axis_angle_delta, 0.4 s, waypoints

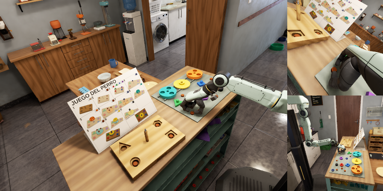R 510 -40 915, 0 12 -99, 100 -8 -1, 14, tips 22 33 128, 23 79 130, 8 53 89, -13 48 79. Base. Camera 388 665 1590, 42 -69 -59, -89 -43 -13

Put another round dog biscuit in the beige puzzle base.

position: 0.0 0.0 -0.4; rotation: -0.14 -0.96 -0.24 0.2; gripper: 0.5; thumb: 0.0 0.5 0.0; index: 0.0 -0.8 0.0; middle: 0.0 0.0 0.0; ring: 0.0 0.0 0.1
base: 0.0 0.0 0.0
